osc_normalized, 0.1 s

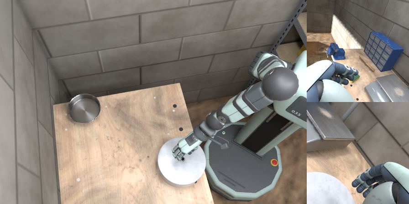R 450 -303 179, 18 0 -98, 86 -48 16, 36, tips 13 15 104, 17 63 105, 4 63 105, -11 64 102. L 408 65 495, 49 -73 -48, -77 -62 16, 81, tips 13 10 103, 18 -89 104, 3 -89 105, -11 -90 102. Camera 794 -262 1320, -37 -21 -91, -54 84 3

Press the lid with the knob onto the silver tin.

[-0.003, 0.003, 0.048, -0.011, -0.032, 0.000, 0.10, 0.000, 0.000, 0.000, 0.000, 0.000, 0.000, 0.000, 0.000, 0.000, 0.000, 0.000, 0.000, 0.000, 0.000, 0.000, 0.000, 0.000, 0.000, -1.00, 0.000, 0.000, 0.000, 0.000, 0.000, 0.000, 0.000, 0.000, 0.000, 0.000, 0.000, 0.000]
